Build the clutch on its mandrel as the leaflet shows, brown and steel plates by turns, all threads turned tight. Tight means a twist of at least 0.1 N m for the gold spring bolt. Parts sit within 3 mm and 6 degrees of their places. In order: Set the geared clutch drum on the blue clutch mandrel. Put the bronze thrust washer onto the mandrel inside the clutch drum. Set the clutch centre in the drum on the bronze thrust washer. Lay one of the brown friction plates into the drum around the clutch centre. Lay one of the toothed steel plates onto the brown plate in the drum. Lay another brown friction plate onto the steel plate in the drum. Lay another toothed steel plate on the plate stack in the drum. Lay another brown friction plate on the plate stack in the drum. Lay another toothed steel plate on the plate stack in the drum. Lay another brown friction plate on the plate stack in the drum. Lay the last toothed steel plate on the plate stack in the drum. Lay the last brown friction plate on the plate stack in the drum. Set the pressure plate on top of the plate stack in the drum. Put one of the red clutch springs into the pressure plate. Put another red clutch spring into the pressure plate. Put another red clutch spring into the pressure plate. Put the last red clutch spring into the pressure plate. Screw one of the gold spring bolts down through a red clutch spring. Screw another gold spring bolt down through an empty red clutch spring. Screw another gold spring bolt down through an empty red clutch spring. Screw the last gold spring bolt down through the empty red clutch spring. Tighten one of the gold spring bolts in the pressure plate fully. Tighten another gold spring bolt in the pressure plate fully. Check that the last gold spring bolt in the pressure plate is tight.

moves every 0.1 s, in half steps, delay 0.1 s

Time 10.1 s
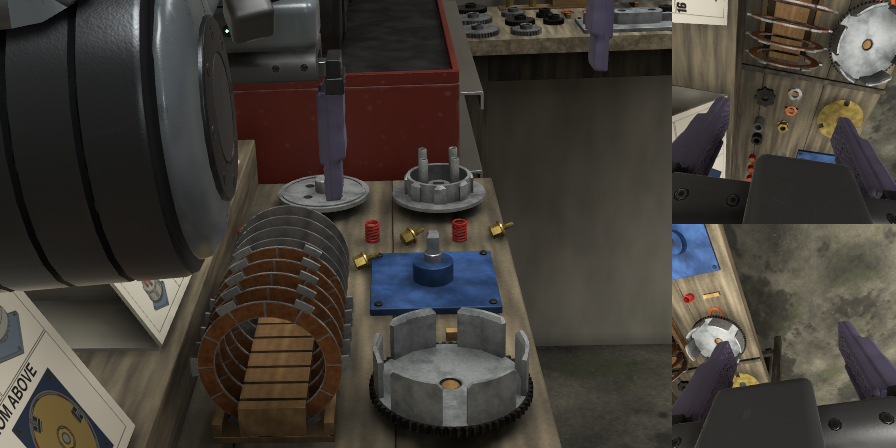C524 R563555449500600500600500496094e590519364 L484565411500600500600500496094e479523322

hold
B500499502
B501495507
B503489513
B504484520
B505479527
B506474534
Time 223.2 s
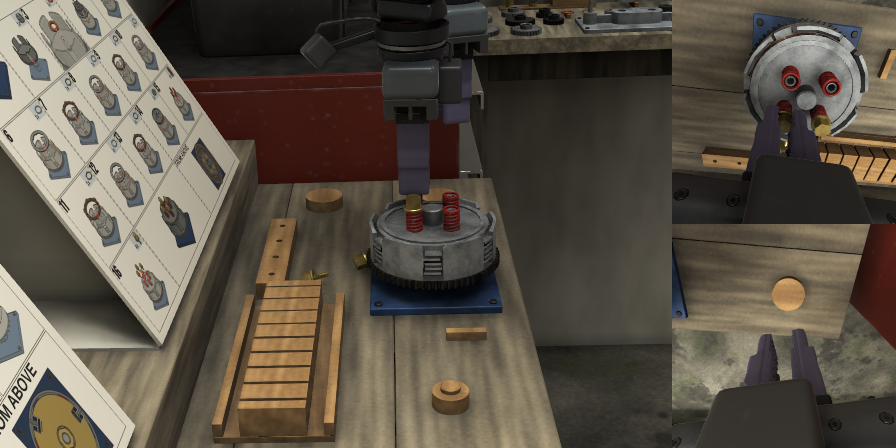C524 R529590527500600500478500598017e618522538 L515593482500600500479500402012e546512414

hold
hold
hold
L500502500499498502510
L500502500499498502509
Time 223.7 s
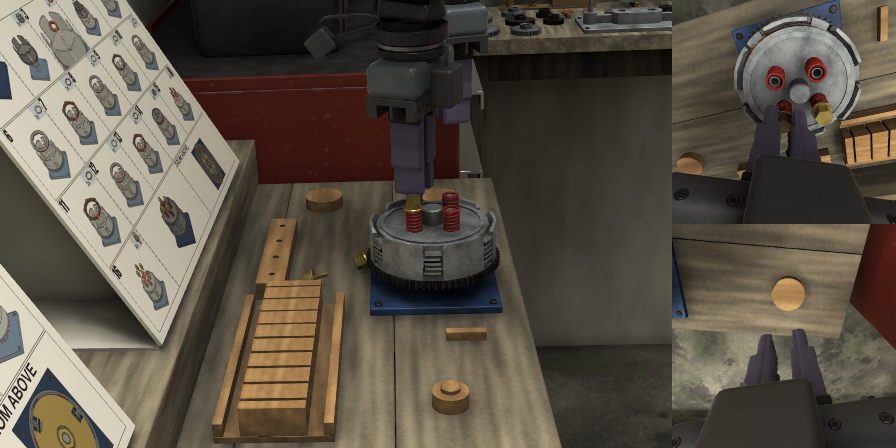C524 R529590527500600500478500598017e618522538 L515593482500600500453500412012e543510414

hold
hold
hold
L499498502500500500500
L499498502500476500500e515510505
L498500501500432500500
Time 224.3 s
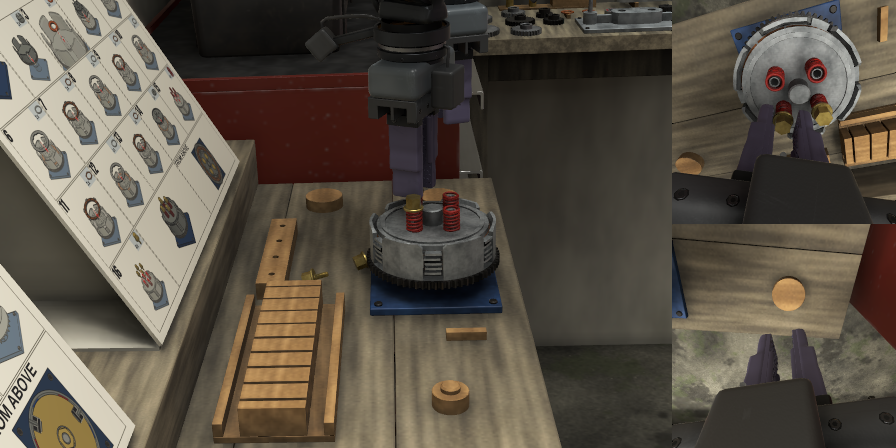C524 R529590527500600500478500598017e618522538 L515593482500600500454500411021e543510414

L500502500500404500500
L500500500500396500500
L500498500500396500500
L500500500499396502500e557526513
L500500500499396502500
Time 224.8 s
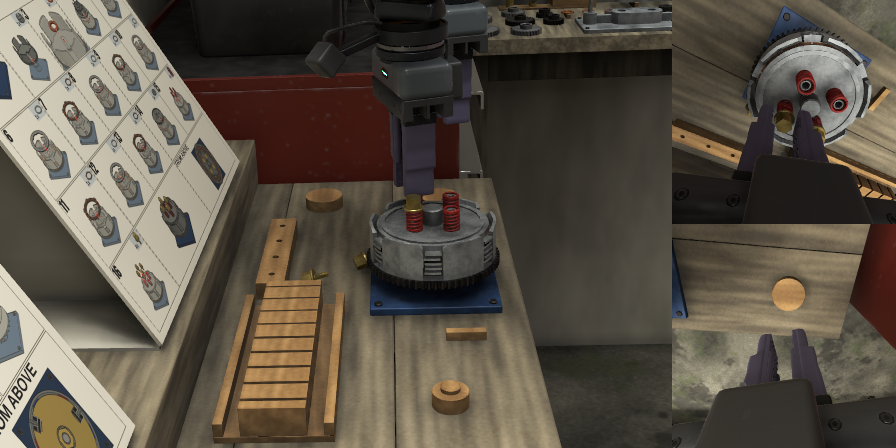C524 R529590527500600500478500598017e618522538 L515593482500600500535500406021e553516416

L502500501500396500500
L500500500500396500500
L500500500500396500500
L500500500499396502500
L500500500499396502500
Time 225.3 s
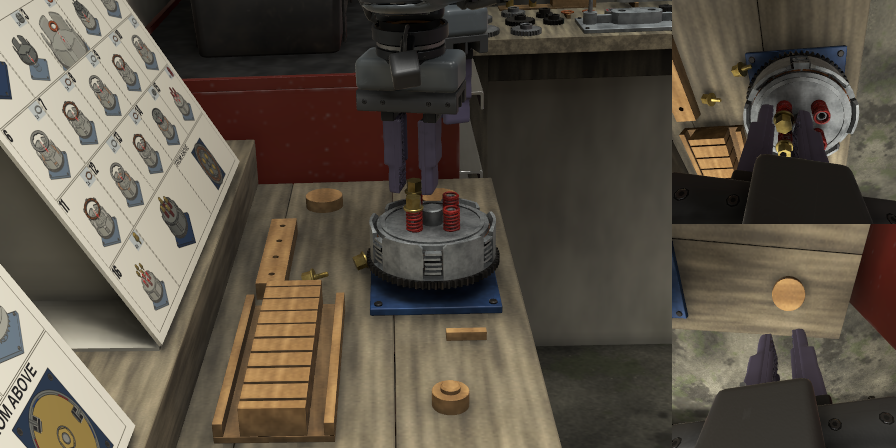C524 R529590527500600500478500598017e618522538 L515593482501600500598499480021e568521420

L500500500500396500500
L500500500500398500500
L499500502499398502500
L500500500499396502500
L500500500500396500500
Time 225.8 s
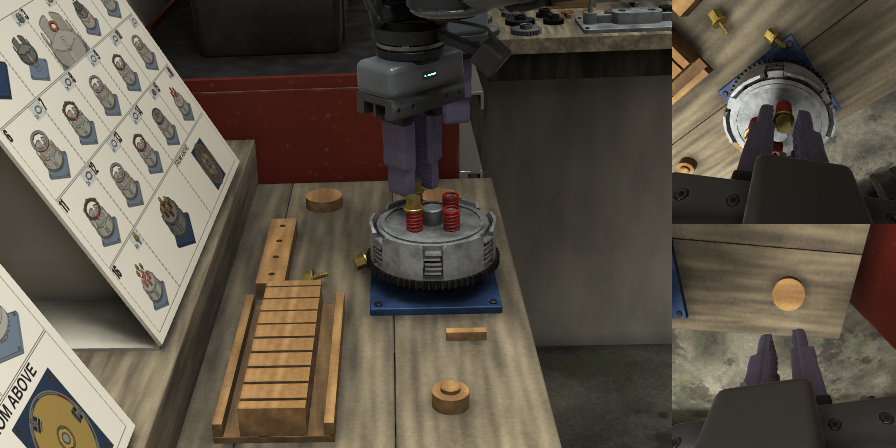C524 R529590527500600500478500598017e618522538 L515593482500600500576500565021e577523420

L500500500500398500500
L500500500500398500500
L500500500500396500500
L500500500499396502500
L499498502499396502500
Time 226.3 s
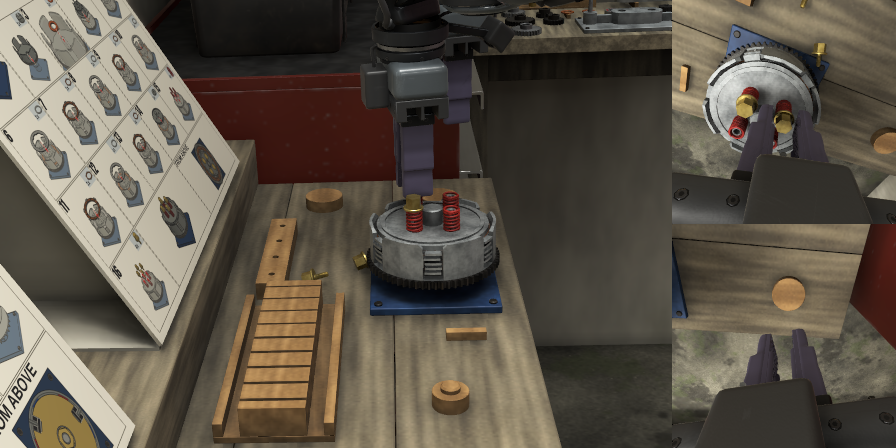C524 R529590527500600500478500598017e618522538 L515593482501600500476500597021e581524423

L500500500500396500500
L500500500500396500500
L500500500498396499500
L500500500498396499500
L498500499500420500500
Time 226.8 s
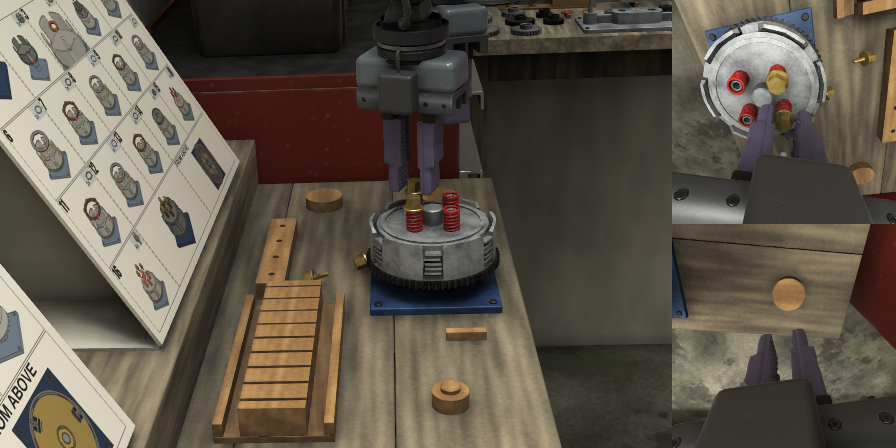C524 R529590527500600500478500598017e618522538 L515593482500600500405500532021e582523427

L500500500500464500500
hold
hold
L498500499499500502479
hold
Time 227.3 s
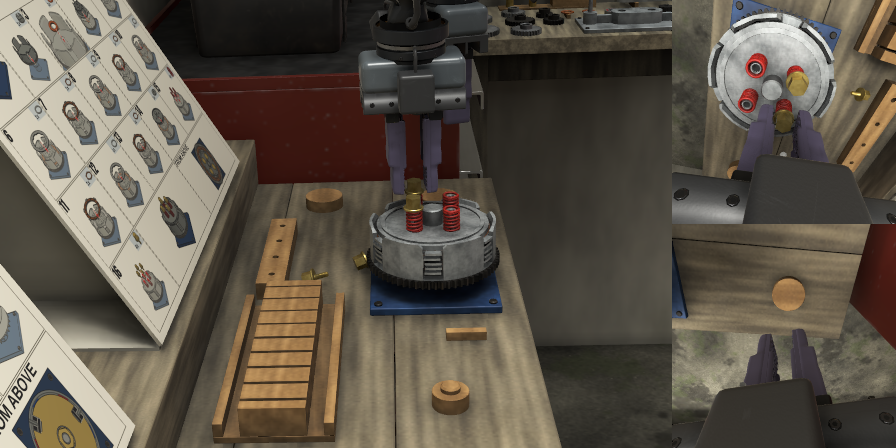C524 R529590527500600500478500598017e618522538 L515593482500600500400500496021e582522431

hold
hold
L500500500
hold
L500500500501526498500
L500500500501568498500
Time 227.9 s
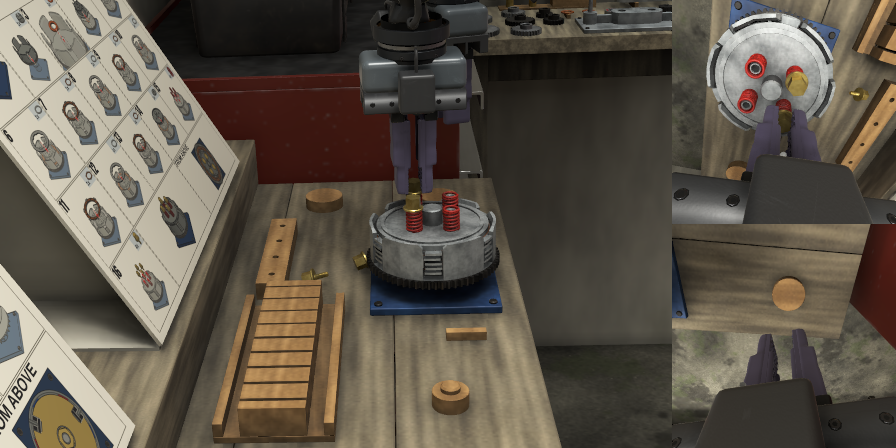C524 R529590527500600500478500598017e618522538 L515593482500600500400500495012e582522430

L500500500500594500500
L500500500499604502500
L500500500500606500500
L498500499500604500500
L500500500499602502500
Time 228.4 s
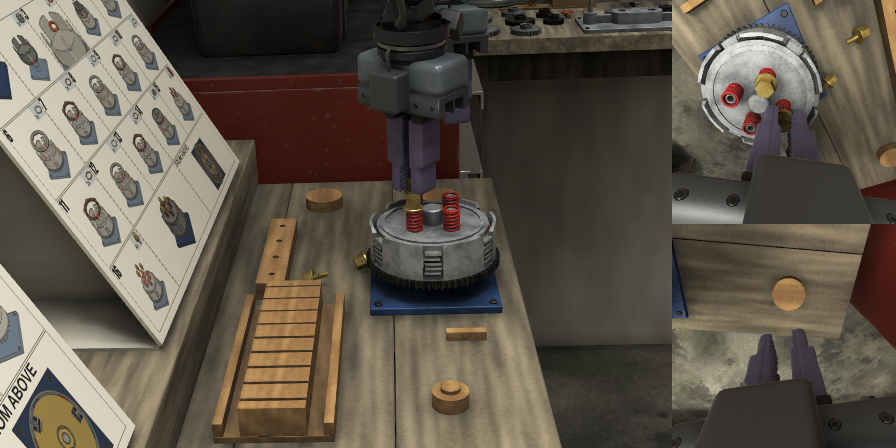C524 R529590527500600500478500598017e618522538 L515593482500600501431500572012e582523425

L500500500499602502500
L498500499500604500500
L498500499500604500500
L498500499499604502500
L498500499499604502500
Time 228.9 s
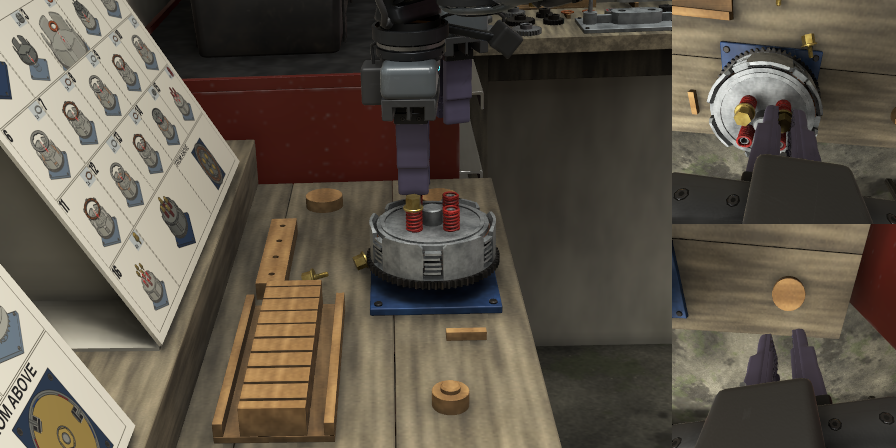C524 R529590527500600500478500598017e618522538 L515593482501600500513499599012e580524422

L498500499500604500500e473496494
L498500501500604500500
L498500501499604502500
L499500502499604502500
L499500502500604500500
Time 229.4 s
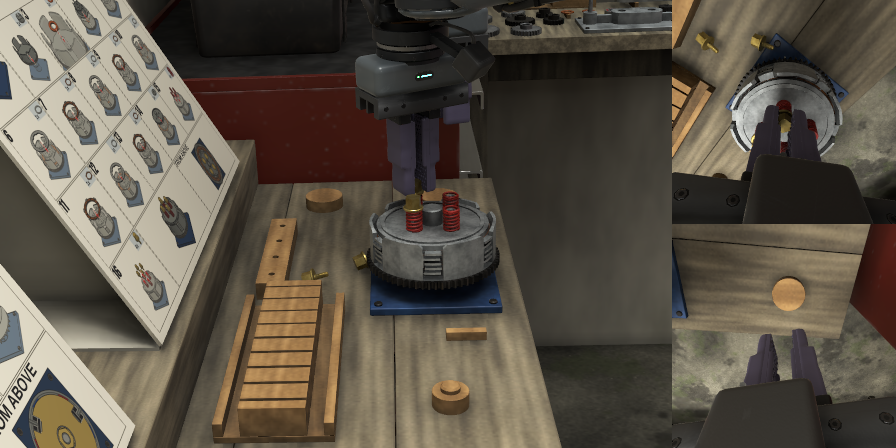C524 R529590527500600500478500598017e618522538 L515593482500600500595500532012e573522420

L499500502500602500500
L499500502500602500500
L499500502500604500500
L499500502502606501500
L499500502502604501500
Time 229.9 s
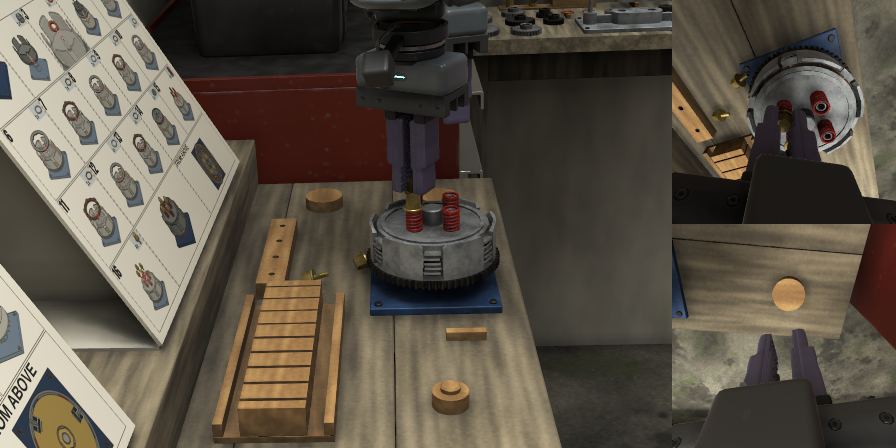C524 R529590527500600500478500598017e618522538 L515593482500600500578499438012e562519419

L499500502500604500500
L500500500499604502500
L500500500501604502500
L500500500500604500500
L500500500500580500500e471482498
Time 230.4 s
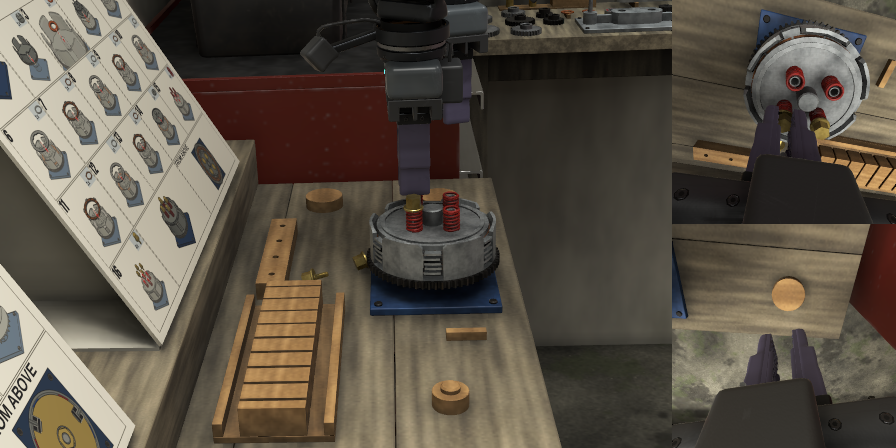C524 R529590527500600500478500598017e618522538 L515593482500600500489500401012e547512414

L500500500500538500500
hold
hold
L500500500500498500510
L500500500500498500509
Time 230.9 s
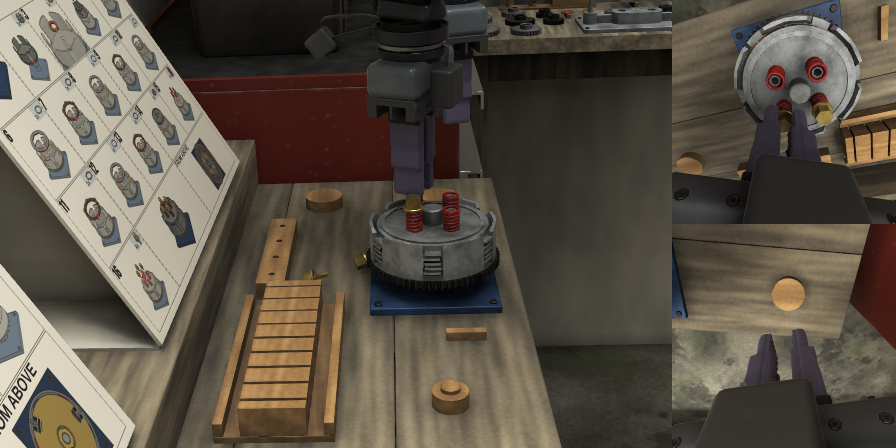C524 R529590527500600500478500598017e618522538 L515593482500600500453500412012e543510414

hold
hold
hold
hold
L500500500500494500500
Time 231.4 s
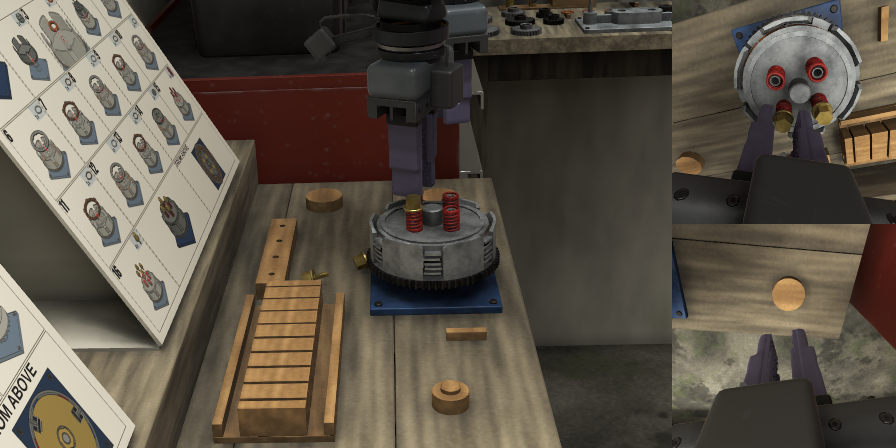C524 R529590527500600500478500598017e618522538 L515593482500600500454500411021e543510414

L500500500500456500500
L500500500500416500500
L500500500500398500500
L500500500500396500500e550528513
L500500500500396500500
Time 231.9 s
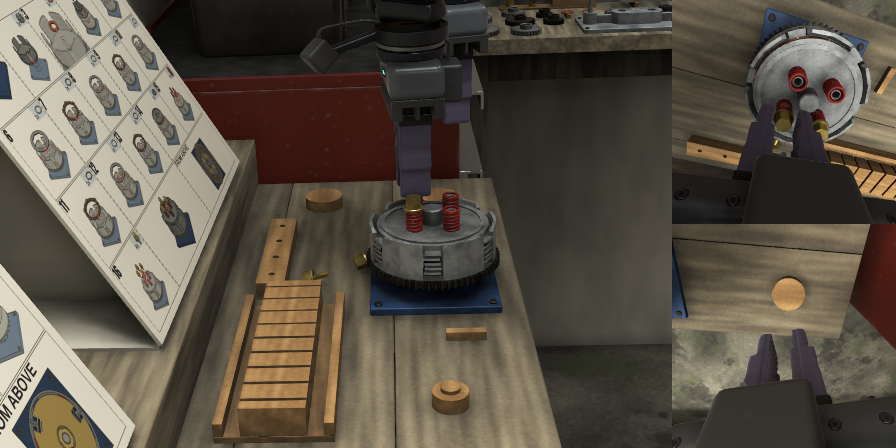C524 R529590527500600500478500598017e618522538 L514593482500600500516500401021e549513415

L502502501500396500500
L500500500498396501500
L500500500498396501500
L500500500500396500500
L500500500500396500500
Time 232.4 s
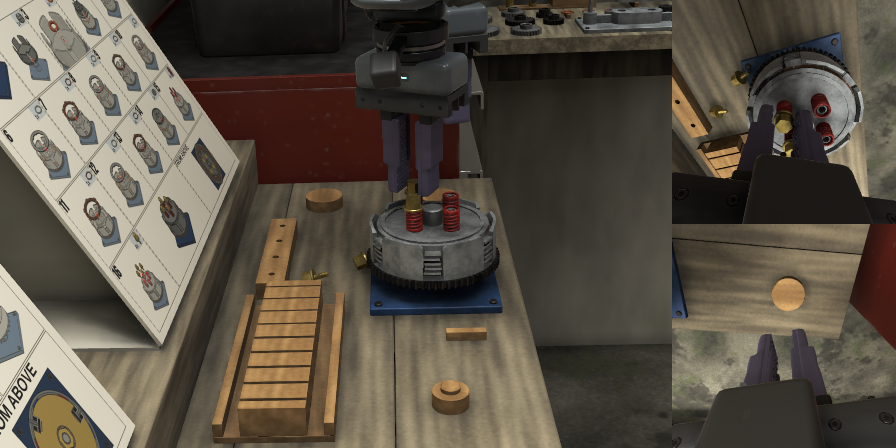C524 R529590527500600500478500598017e618522538 L515593482500600500588500452021e563520419

L500500500499396502500
L500500500499398502500
L500500500499398502500
L499500502500396500500
L499500502500396500500
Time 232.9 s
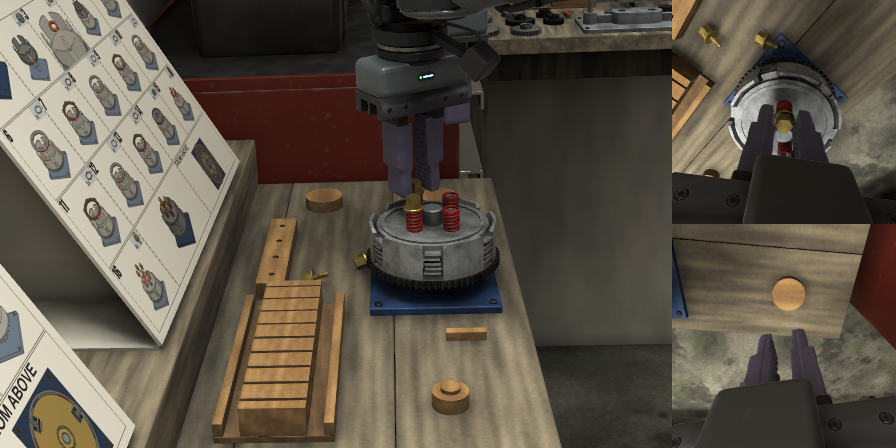C524 R529590527500600500478500598017e618522538 L515593482500600500582500557021e574523420

L500500500499396502500
L500500500499398502500
L501500498500398500500
L500498500500396500500
L500500500499396502500
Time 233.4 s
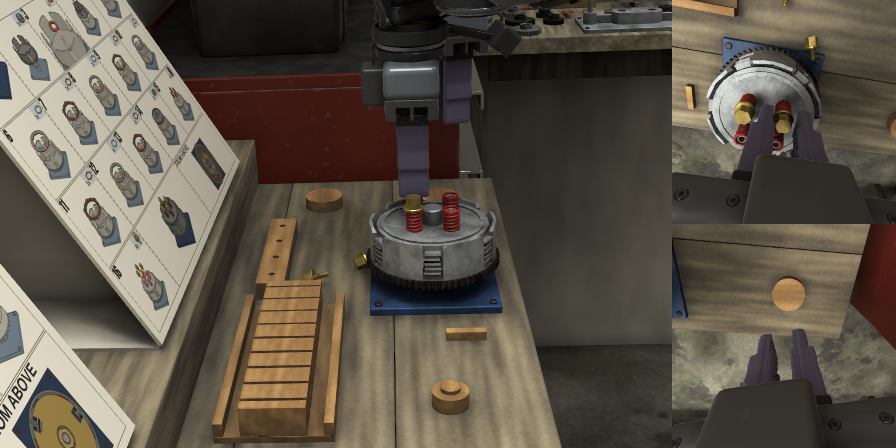C524 R529590527500600500478500598017e618522538 L515593482501600500496500600021e580524422

L498500501499396502500
L500500500500396500500
L500500500500396500500
L500500500500396500500
L500500500500398500500
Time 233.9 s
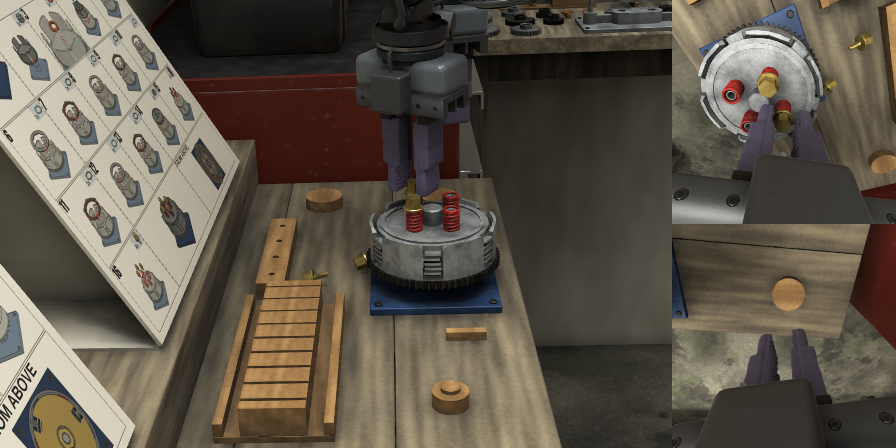C524 R529590527500600500478500598017e618522538 L515593482500600500413500550021e582523425

L500500500498404499500
L500500500498440499500
hold
hold
L498500499499500502479
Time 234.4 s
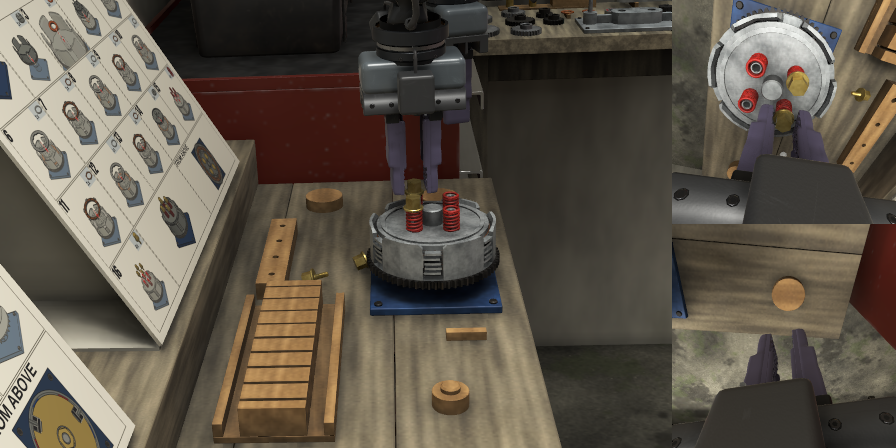C524 R529590527500600500478500598017e618522538 L515593482500600500400501495021e582522430

hold
hold
hold
hold
hold
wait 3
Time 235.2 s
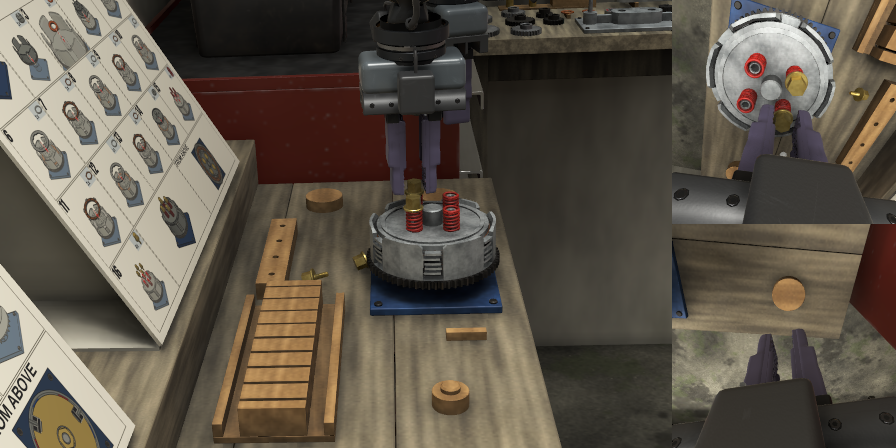C524 R529590527500600500478500598017e618522538 L515593482500600500400500495013e582522430

L500500500
L500500500501508498500
L500500500501546498500
L500500500500584500500
L500500500500600500500
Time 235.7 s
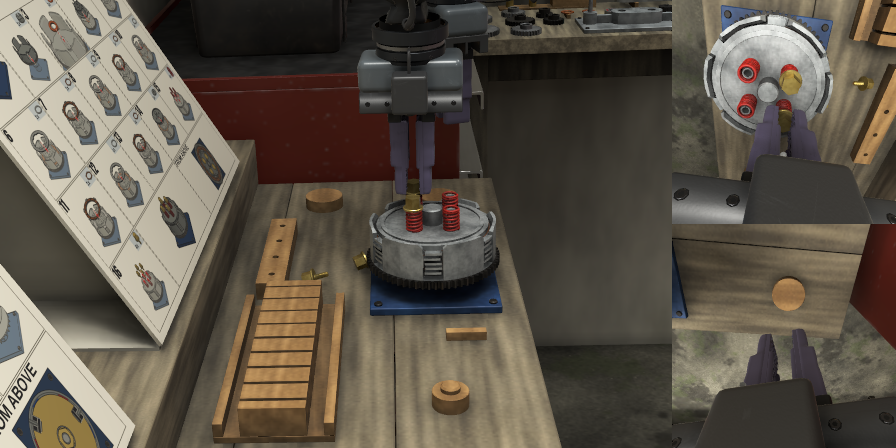C524 R529590527500600500478500598017e618522538 L515593482500600500402500519012e582523429

L500500500500606500500
L500500500500606500500
L500500500499604502500
L498500499499604502500
L498500499500604500500
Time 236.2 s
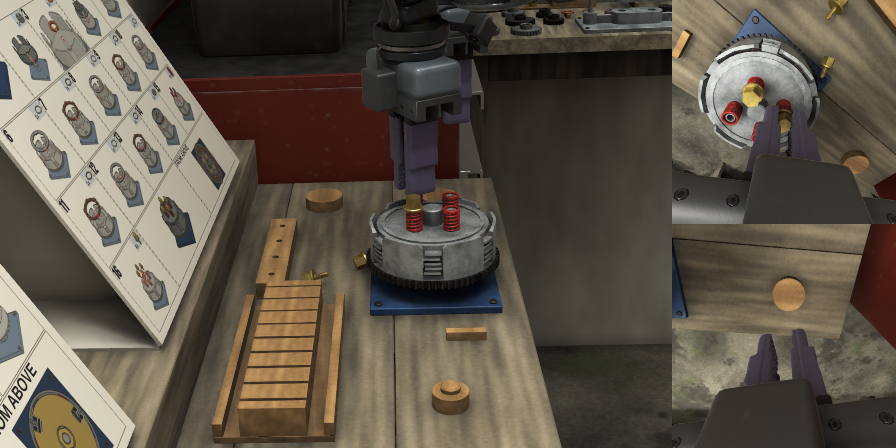C524 R529590527500600500478500598017e618522538 L515593482500600500455500589012e582524423

L498500499500604500500
L498500499499604502500
L498500499499602502500
L498500501500604500500
L498500501500604500500e470496495
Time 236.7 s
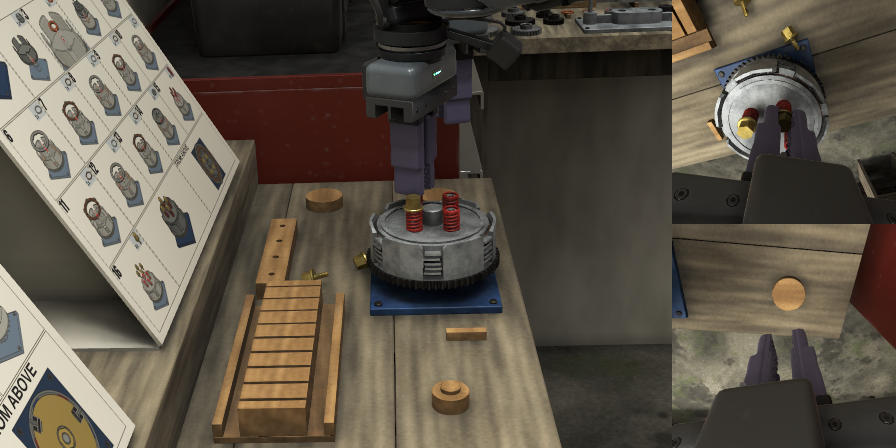C524 R529590527500600500478500598017e618522538 L515593482500600500559500580012e579523421

L498500501499604502500
L498500501500604500500
L498500501500604500500
L499500502499604502500
L499500502499602502500
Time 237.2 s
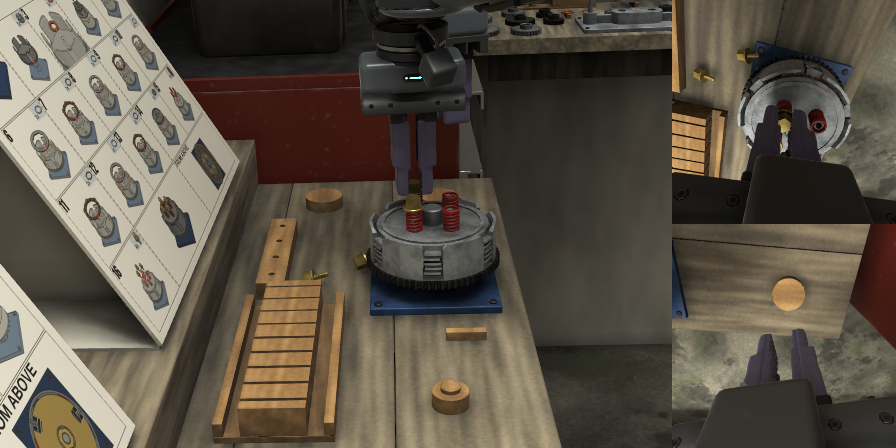C524 R529590527500600500478500598017e618522538 L515593482500600500600500492012e570522420

L499500502500604500500
L499500502500604500500
L499500502500604500500
L499500502500604500500
L500500500500604500500
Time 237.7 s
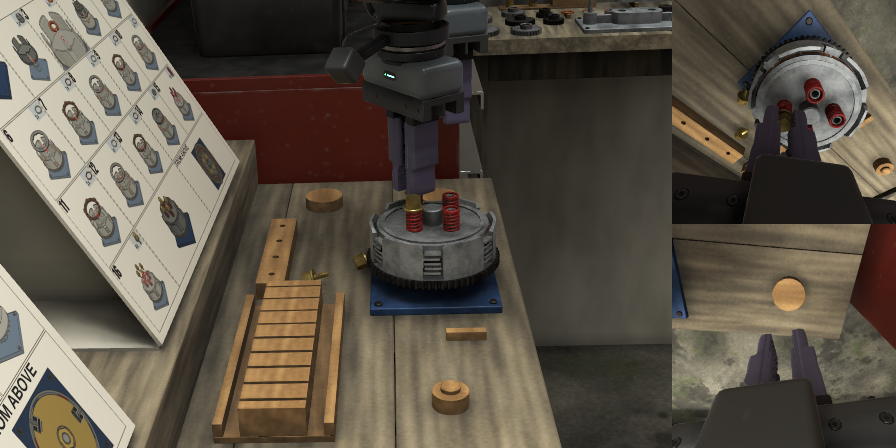C524 R529590527500600500478500598017e618522538 L515593482500600500547500412012e557517417

L500500500500604500500
L500500500500604500500
L500500500500596500500
L500500500500558500500
L500500500500520500500
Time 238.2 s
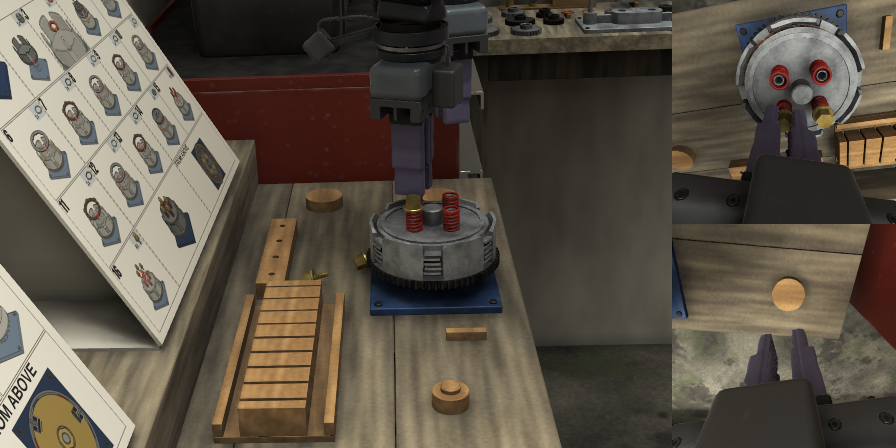C524 R529590527500600500478500598017e618522538 L515593482500600500457500410012e543510414

hold
hold
L500500500500498500510
L500500500500498500509
hold
hold
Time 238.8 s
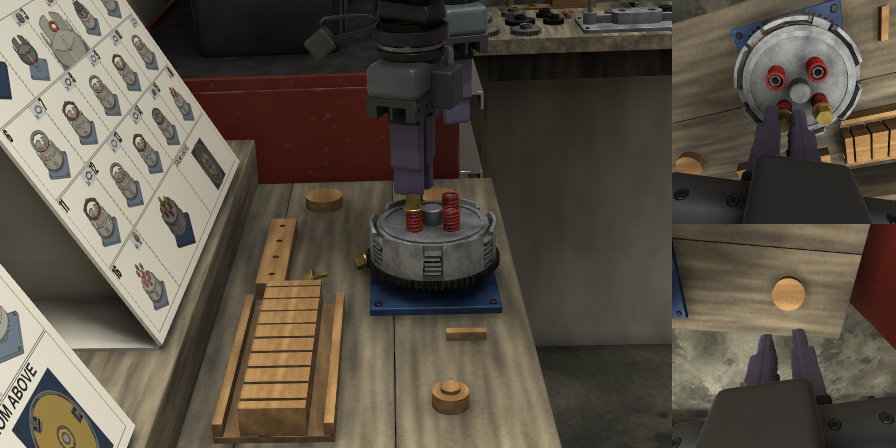C524 R529590527500600500478500598017e618522538 L515593482500600500454500411012e542509414

L500500500500492500500
L500500500500456500500e522514502
L500500500500416500500
L502502501500398500500
L500500500500396500500
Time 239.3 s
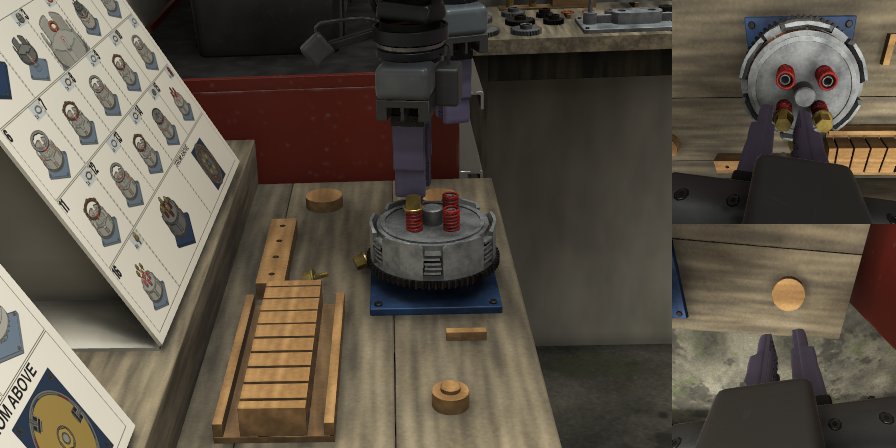C524 R529590527500600500478500598017e618522538 L515593482500600500486500401021e546512415

L500500500500396500500e552528513
L500500500499396502500
L500500500498396501500
L499500502500396500500
L500500500500396500500
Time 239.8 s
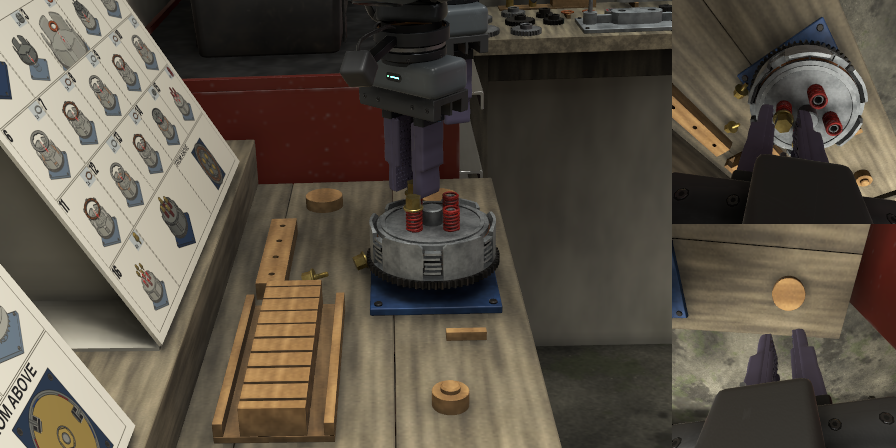C524 R529590527500600500478500598017e618522538 L515593482500600500569500428021e560519418

L501500498500396500500
L500500500499396502500
L500500500499398502500
L500500500500398500500
L500500500500396500500
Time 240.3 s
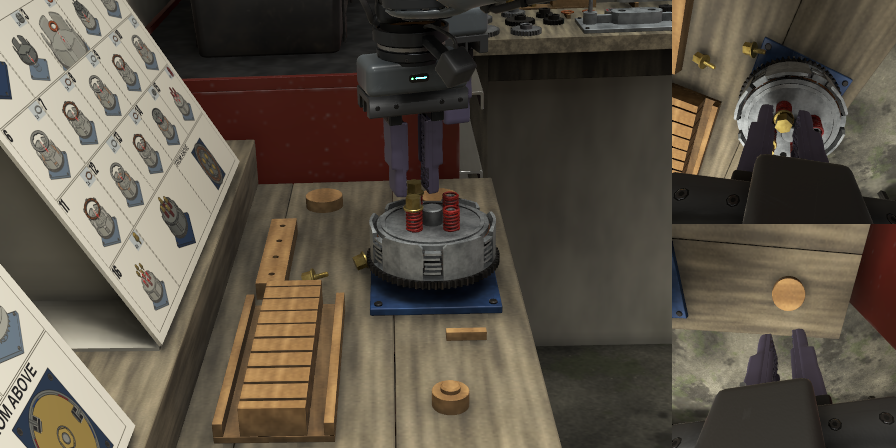C524 R529590527500600500478500598017e618522538 L515593482500600500595500530021e573522420

L499500502499396502500
L499500502499396502500
L500500500500396500500
L500500500500396500500
L500500500500398500500
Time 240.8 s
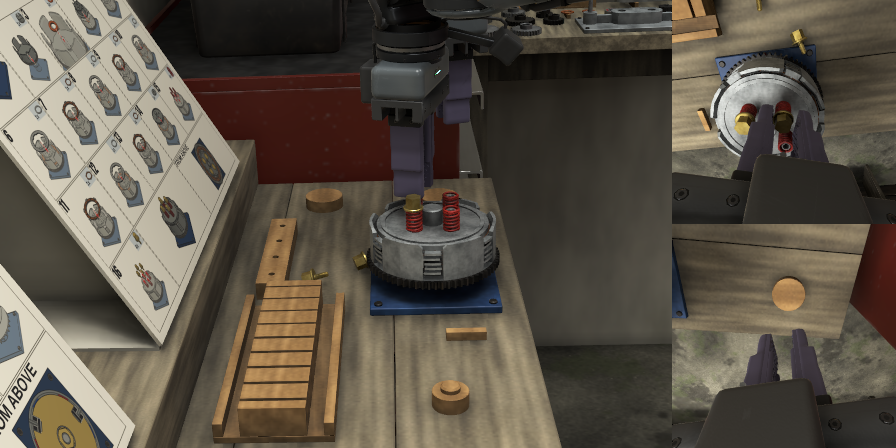C524 R529590527500600500478500598017e618522538 L515593482500600500525500597021e579524421

L500500500499398502500
L500500500499396502500
L500498500500396500500
L498500499500396500500
L500500500500396500500
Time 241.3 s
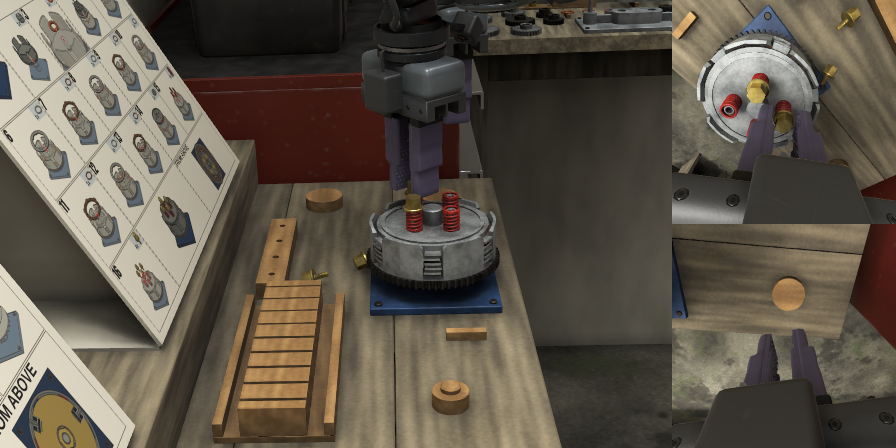C524 R529590527500600500478500598017e618522538 L515593482500600500432500573021e582524424

L500500500498396499500
L500500500498404499500
L498500499499442502500
L500500500500482500500
L501500498500498500500
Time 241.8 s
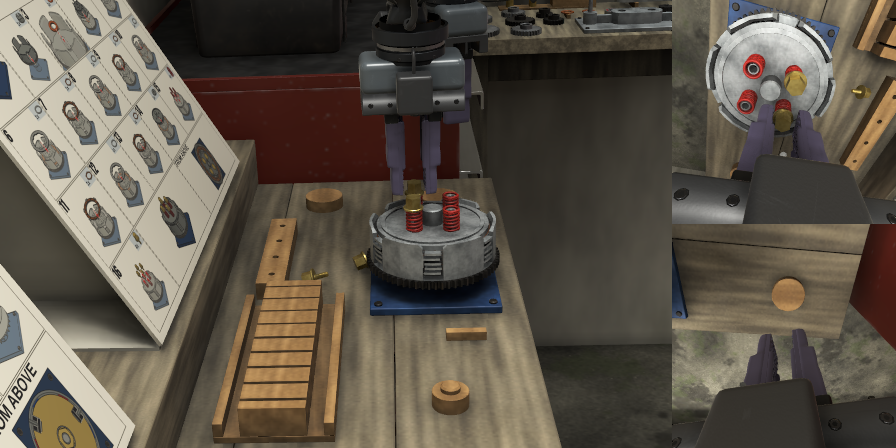C524 R529590527500600500478500598017e618522538 L515593482500600500400500499021e582523430

L498500499500500500479
hold
hold
hold
hold
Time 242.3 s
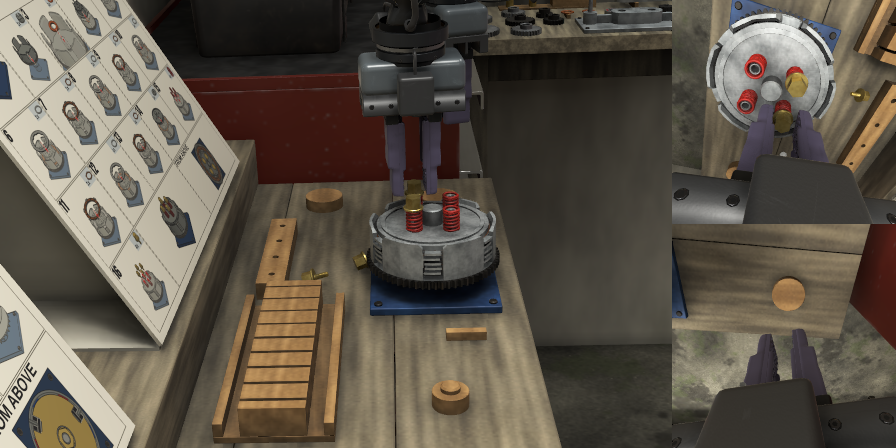C524 R529590527500600500478500598017e618522538 L515593482500600500400500495017e582523430

hold
L500500500500508500500
L500500500500546500500
L500500500500584500500
L500500500500600500500
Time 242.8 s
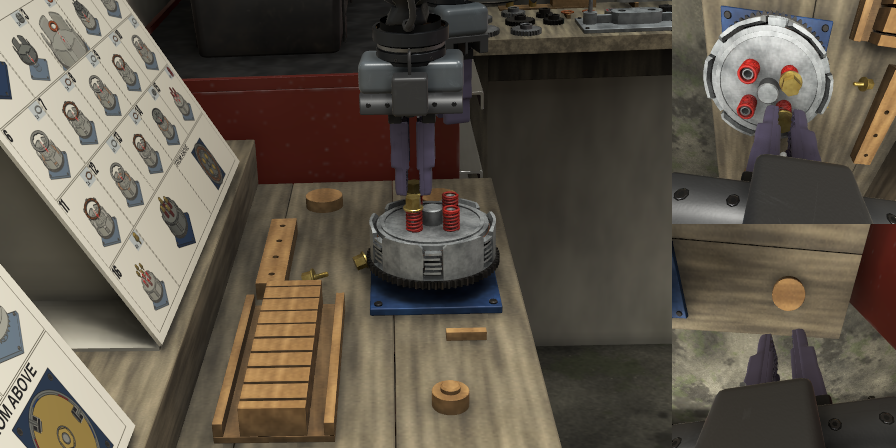C524 R529590527500600500478500598017e618522538 L515593482500600500402500520012e582523429

L500500500500606500500
L500500500499606502500
L500500500499604502500
L498500499500604500500
L498500499500604500500
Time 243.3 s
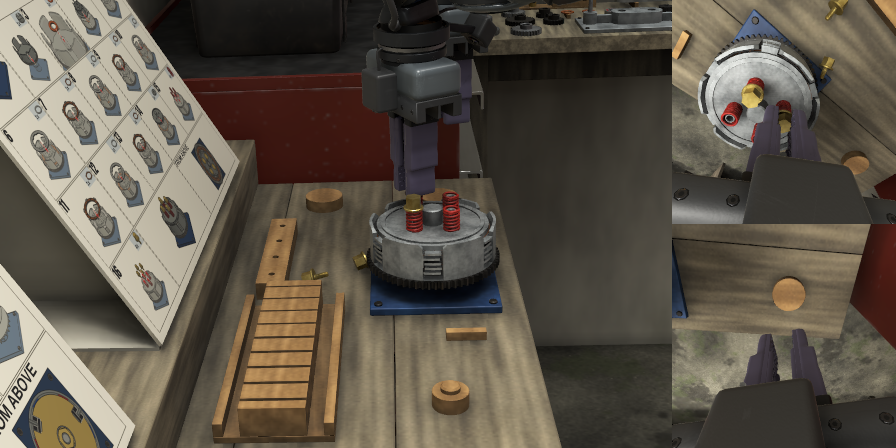C524 R529590527500600500478500598017e618522538 L515593482500600500464500593012e582524423

L500500500499604502500
L500500500499604502500
L498500499500604500500
L498500499500604500500e473496494
L500500500499604502500
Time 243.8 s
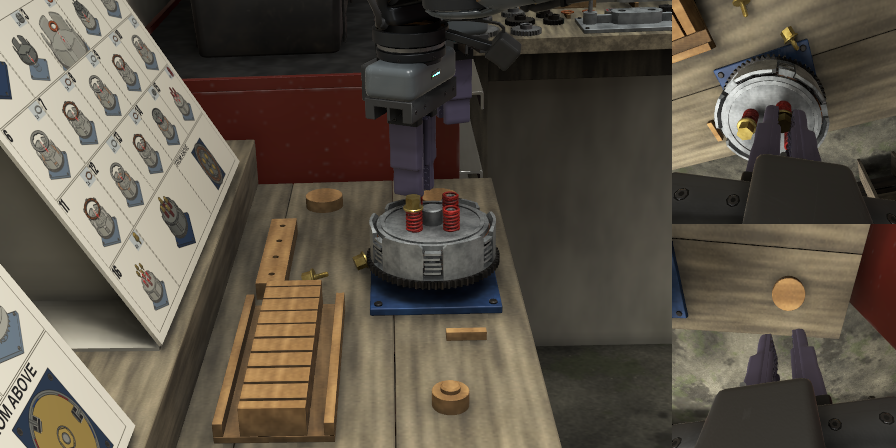C524 R529590527500600500478500598017e618522538 L515593482501600500560500580012e579524421

L498500499500604500500
L498500499500602500500
L500500500499604502500
L499500502499604502500
L498500501500604500500
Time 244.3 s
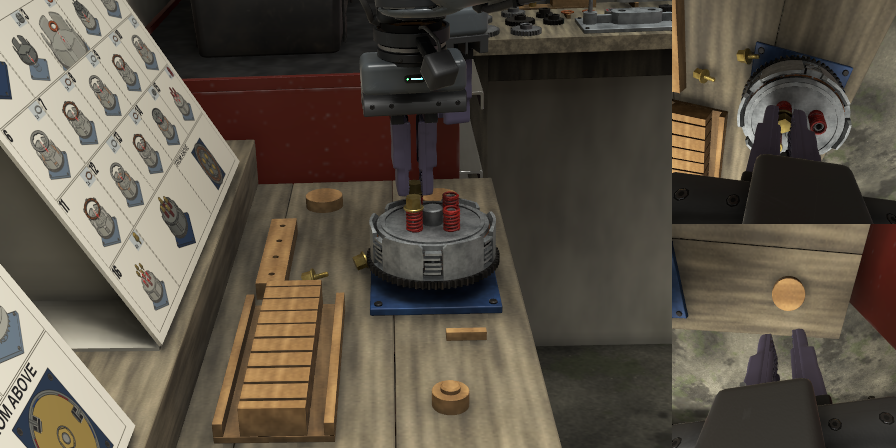C524 R529590527500600500478500598017e618522538 L515593482500600500600500492012e570522419

L500500500500604500500
L500500500499604502500
L499500502499604502500
L498500501500602500500
L500500500500602500500
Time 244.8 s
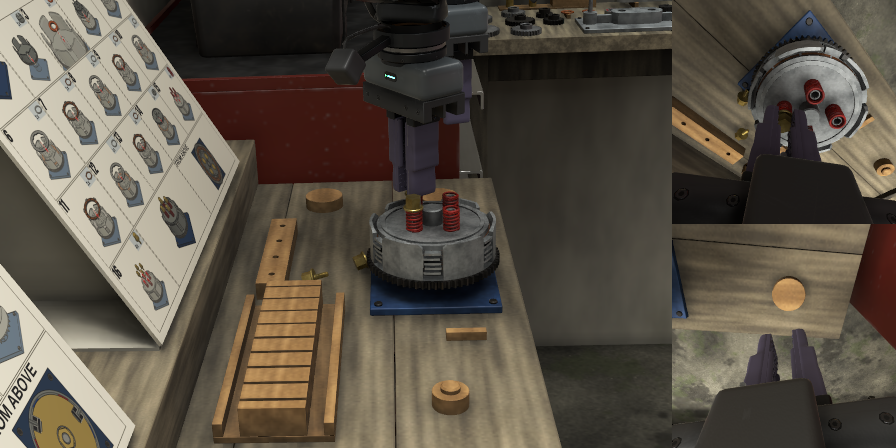C524 R529590527500600500478500598017e618522538 L515593482500600500547500412012e556517417

L500500500500604500500
L500500500500604500500
L500500500500598500500e466478494
L500500500500560500500
hold
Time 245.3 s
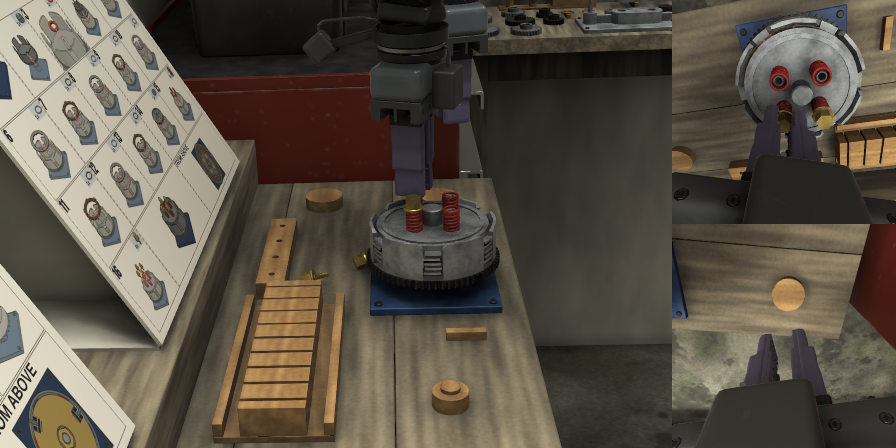C524 R529590527500600500478500598017e618522538 L515593482500600500457500410012e543510414

L500500500500502500500
hold
L500500500500500500510
L500500500500500500509
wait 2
L500500500500492500500
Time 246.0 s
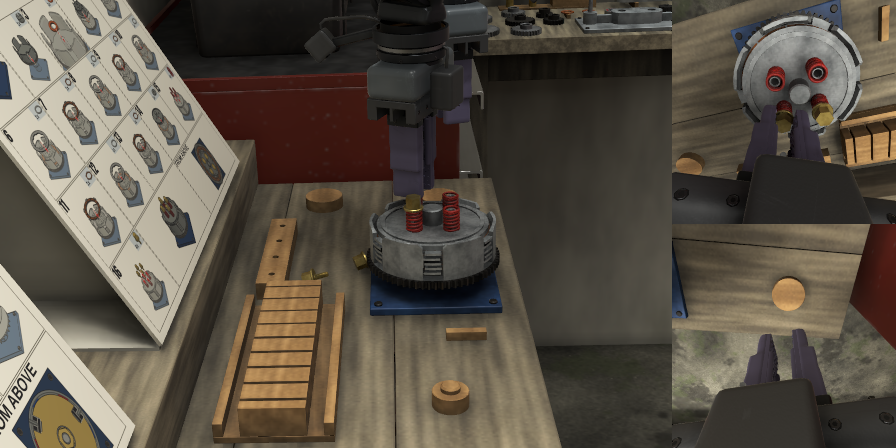C524 R529590527500600500478500598017e618522538 L515593482500600500454500411021e542509414

L500500500500454500500
L499500502500412500500
L499500502500394500500
L500500500500392500500e551528511
L500500500499392502500
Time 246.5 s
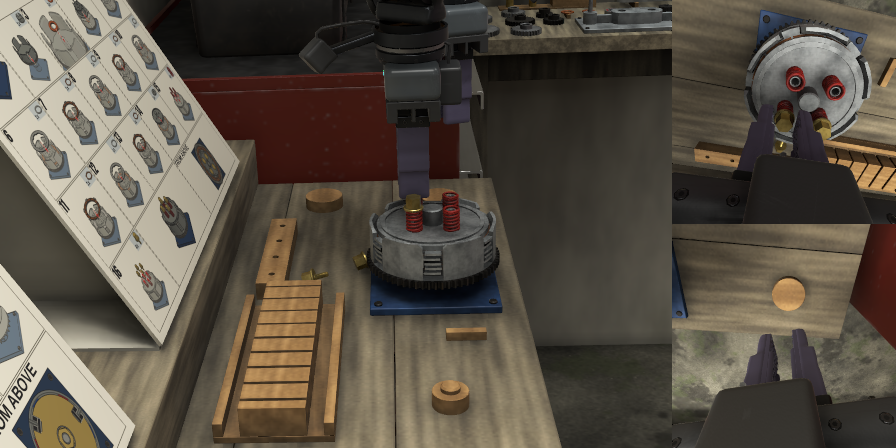C524 R529590527500600500478500598017e618522538 L515593482500600500508500400021e548513415

L502500501498390501500
L500500500500390500500
L500500500500392500500
L501500498500392500500
L499500502499392502500
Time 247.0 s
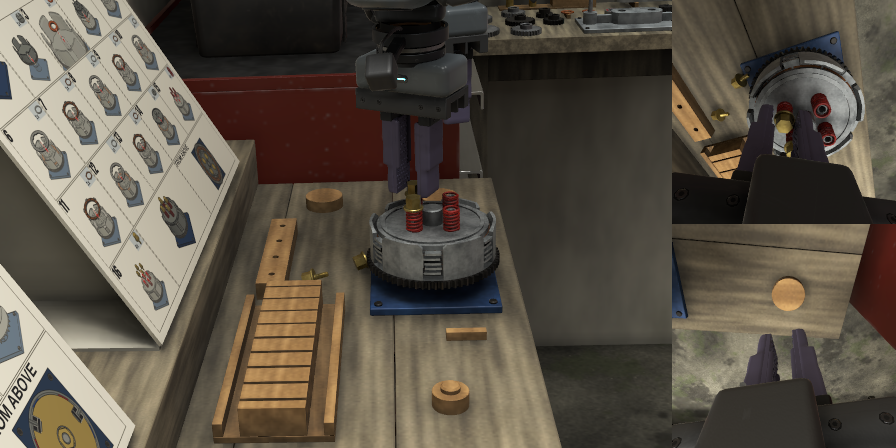C524 R529590527500600500478500598017e618522538 L515593482500600500591500457021e563520419

L500500500499392502500
L498500499500394500500
L500500500500394500500
L500500500499392502500
L500500500499392502500
